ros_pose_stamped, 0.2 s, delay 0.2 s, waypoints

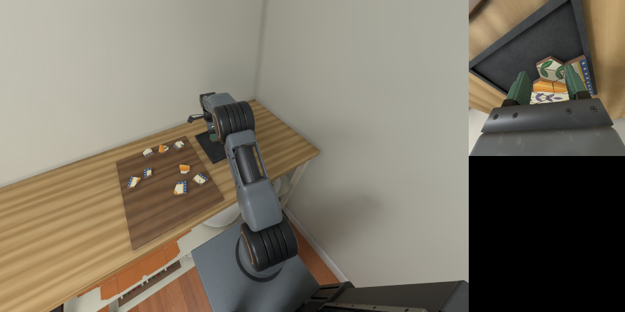R 623 -106 57, 0 0 -100, 96 -29 0, 59. Base. Camera 7 127 646, 56 -33 -76, -51 -86 0
pose: {position: {x: 0.6235, y: -0.1061, z: 0.0566}, orientation: {x: -0.803, y: -0.596, z: 0.001, w: 0.001}}
gripper: {position: 0.0593}
base: {forward: 0.0000, left: 0.0000, turn_left: 0.000}

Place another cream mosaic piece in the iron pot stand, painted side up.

pose: {position: {x: 0.6027, y: -0.0684, z: 0.0615}, orientation: {x: -0.826, y: -0.564, z: 0.001, w: 0.001}}
base: {forward: 0.0002, left: 0.0000, turn_left: 0.000}
